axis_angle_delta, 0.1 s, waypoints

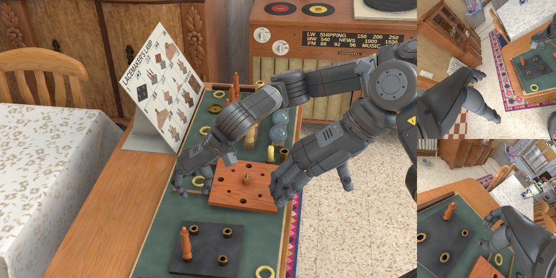R 591 -58 155, 1 -1 -100, 100 0 1, 33, tips 15 22 124, 24 71 125, 6 70 126, -10 40 66, -21 39 60. L 380 245 432, 0 0 -100, -100 0 0, 96, tips 15 12 123, 21 -106 124, 4 -106 125, -13 -107 122, -28 -104 102. Base. Camera 545 818 994, 0 -79 -61, -100 4 -6

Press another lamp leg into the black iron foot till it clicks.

right position: -0.7 -3.6 -0.1; rotation: -0.39 0.92 0.01 1.1; gripper: 3.3; thumb: 0.0 -0.1 0.0; index: 0.0 -0.1 0.0; ring: 0.0 0.0 0.0; little: -0.1 0.0 0.0
left position: 0.0 0.1 0.0; rotation: 0.41 0.83 0.38 0.1
base: 0.0 0.1 0.0
